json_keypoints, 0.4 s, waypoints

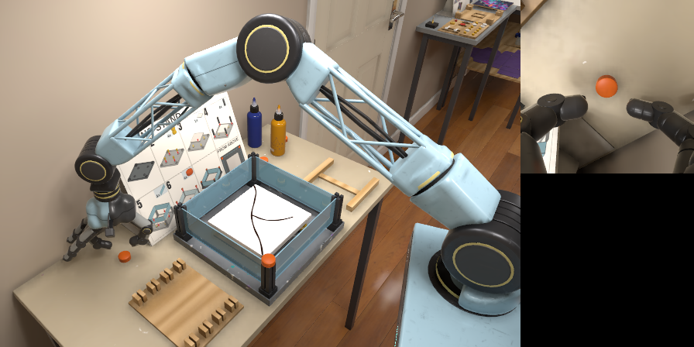R 859 26 49, 2 0 -100, 86 51 2, 42, tips 0 -34 158, 30 125 157, 0 32 160, -30 125 157. Base. Camera 251 622 897, 27 -73 -62, -94 -35 0
{"arm": {"points": [856.9, 25.2, 169.3, 832.6, 9.6, 48.8, 886.0, 41.6, 50.0], "thumb": [0.0, -33.7, 158.1], "index": [30.3, 124.9, 156.6], "middle": [0.0, 31.9, 160.4], "ring": [-30.3, 124.7, 157.0]}, "base": [0.0, 0.0, 0.000]}

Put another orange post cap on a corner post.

{"arm": {"points": [857.7, 26.8, 125.0, 833.2, 11.2, 4.4, 887.1, 43.4, 5.7], "thumb": [0.0, -33.8, 158.0], "index": [30.3, 125.0, 156.5], "middle": [0.0, 31.3, 160.3], "ring": [-30.3, 124.5, 156.4]}, "base": [0.2, 0.0, 0.000]}
